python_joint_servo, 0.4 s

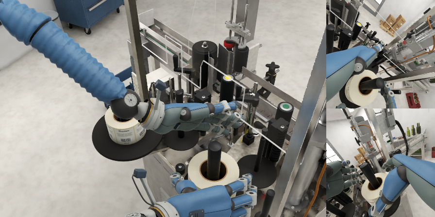R joints 107 29 49 125 16 78 6, 726 -88 108, 62 53 -58, 69 -72 7, 154, tips 26 -26 191, 37 176 193, 7 177 194, -22 177 188. L joints 121 17 41 101 16 21 32, 800 -72 180, 21 -90 -39, -85 -36 38, 43, tips 92 -165 119, 47 -224 161, 8 -244 163, -30 -231 155. Torso joints 436. Camera 356 -455 902, 38 61 -70, 81 -59 -7
right.servo_j([1.873, 0.508, 0.863, 2.176, 0.279, 1.365, 0.107])
right.gripper.move(0.154)
right.move_thumb(0.026, -0.026, 0.191)
right.move_index(0.037, 0.176, 0.193)
right.move_middle(0.007, 0.177, 0.194)
right.move_ring(-0.022, 0.177, 0.188)
left.servo_j([2.105, 0.304, 0.708, 1.766, 0.271, 0.361, 0.551])
left.gripper.move(0.043)
left.move_thumb(0.092, -0.165, 0.119)
left.move_index(0.047, -0.224, 0.161)
left.move_middle(0.008, -0.244, 0.163)
left.move_ring(-0.030, -0.231, 0.155)
torso.move(0.436)

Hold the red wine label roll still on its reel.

right.servo_j([1.763, 0.519, 0.865, 2.106, 0.108, 1.313, 0.239])
right.move_thumb(0.026, -0.025, 0.192)
right.move_index(0.037, 0.173, 0.194)
right.move_middle(0.007, 0.175, 0.196)
right.move_ring(-0.022, 0.176, 0.189)
left.servo_j([1.801, 0.331, 0.931, 1.596, 0.088, 0.474, 0.640])
left.move_index(0.047, -0.228, 0.155)
left.move_middle(0.008, -0.245, 0.163)
